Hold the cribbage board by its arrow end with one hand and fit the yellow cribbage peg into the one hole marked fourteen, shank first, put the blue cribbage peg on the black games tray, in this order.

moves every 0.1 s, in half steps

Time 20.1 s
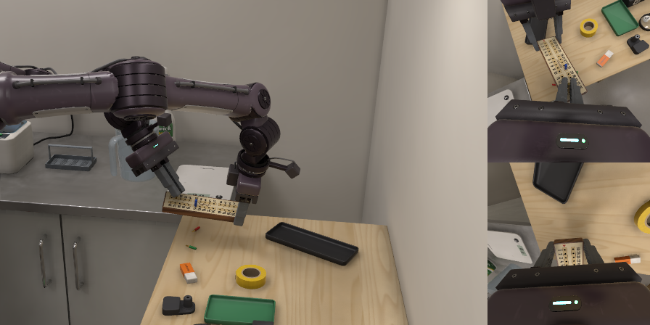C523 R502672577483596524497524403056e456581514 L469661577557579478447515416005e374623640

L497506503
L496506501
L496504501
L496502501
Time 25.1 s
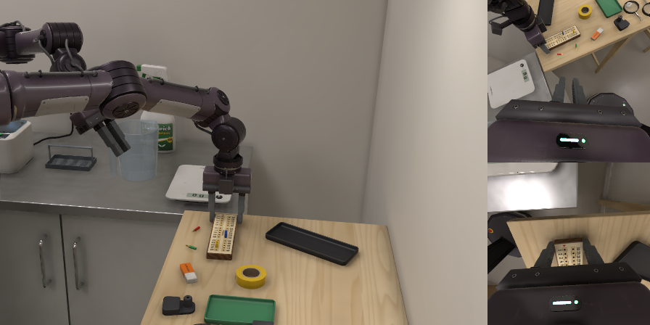C523 R495689599500600495600500494056e441594552 L436644594557579478447515416014e354602667

hold
hold
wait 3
R495498491 L499498496
L501498496
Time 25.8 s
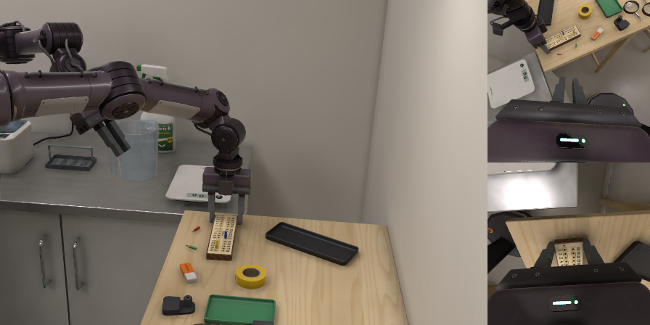C523 R495689598500600494600500494056e441594552 L436644594557579478447515416014e354602667

hold
hold
hold
R496498495500500500510
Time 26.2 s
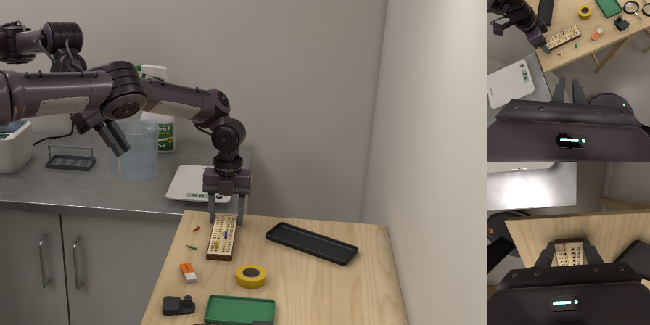C523 R495689598500600494600500494056e441594552 L437644593557579478447515416014e355602667

hold
hold
hold
R494490494
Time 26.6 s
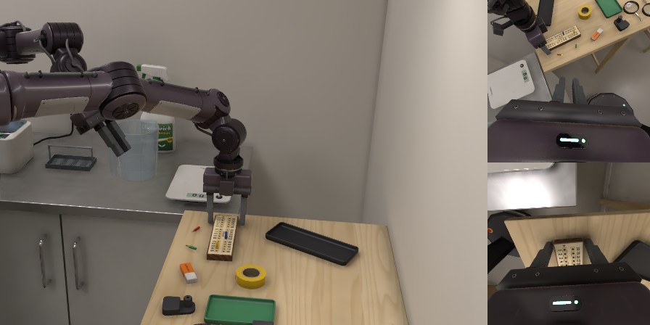C523 R495689598500600494600500494066e441594552 L437644593557579478447515416014e355602667

R494466494
R494448489504502499500
R495452483508508498500
R496466474513512496460
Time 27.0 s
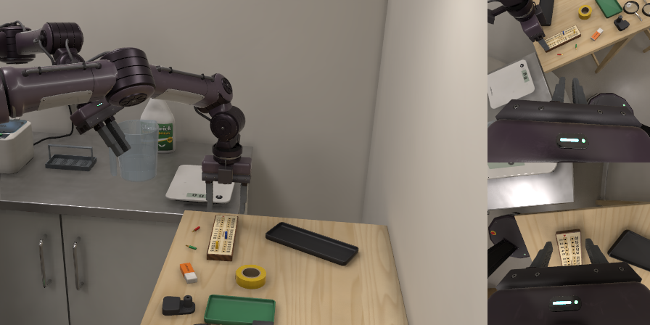C523 R495680596501600499600499490066e447585544 L437644594557579478447515416014e355602667

R496482468519516494460
R499490465525520492460
R499494463527522492500
R497494463527522492500
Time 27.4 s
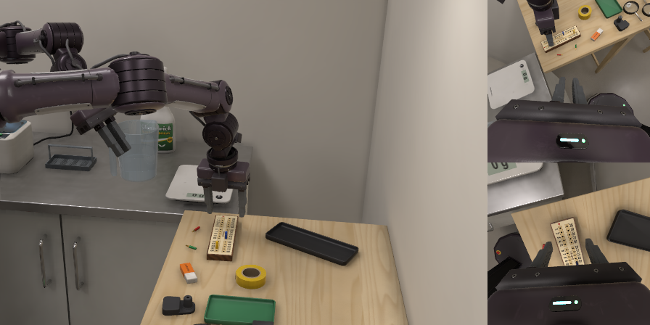C523 R495678588509598516597496474066e456581518 L437644593557579478447515416014e355602667

R497494465527522492500
R497494465529522491500
R499496465529522491460
R499494465527522492467
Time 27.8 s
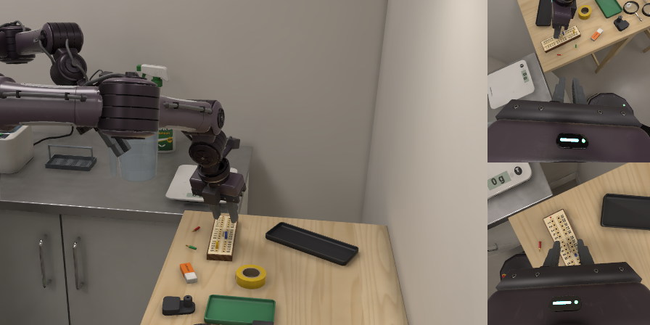C523 R495677580520592534590496457026e456583495 L437644593557579478447515416014e355602667

R499494465525520492500
R499494469523518493500
R497494478517514495500
R498494488510508497500
